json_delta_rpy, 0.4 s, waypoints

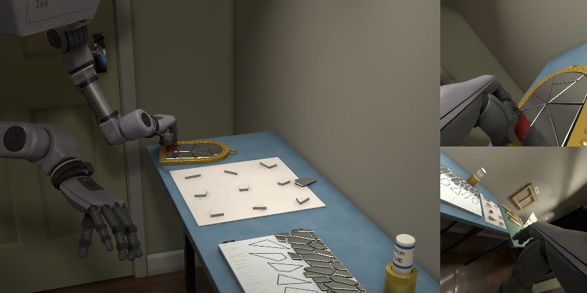R 331 -243 971, 25 -33 -91, 96 -1 27, 96, tips 15 -12 123, 26 105 124, 5 106 125, -16 106 122, -40 102 103. L -7 541 830, -3 48 -88, 5 -88 -48, 0, tips 21 -44 80, 20 -46 124, 5 -43 75, -11 -40 66, -27 -37 60. Base. Camera 906 -954 1539, -41 83 -38, 90 45 -1

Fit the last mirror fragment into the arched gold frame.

{"right": {"position": {"x": 0.1, "y": -0.1, "z": 0.1}}, "left": {"position": {"x": 0.4, "y": 0.3, "z": -10.2}, "thumb": {"thumb_x": 0.2, "thumb_y": -0.2, "thumb_z": -0.2}, "index": {"index_x": 0.1, "index_y": -0.8, "index_z": 1.2}, "middle": {"middle_x": 0.0, "middle_y": -0.2, "middle_z": -0.4}, "ring": {"ring_x": 0.1, "ring_y": 0.0, "ring_z": 0.1}, "little": {"little_x": 0.0, "little_y": 0.6, "little_z": 0.5}}, "base": {"forward": 0.1, "left": 0.0, "turn_left": 0.0}}
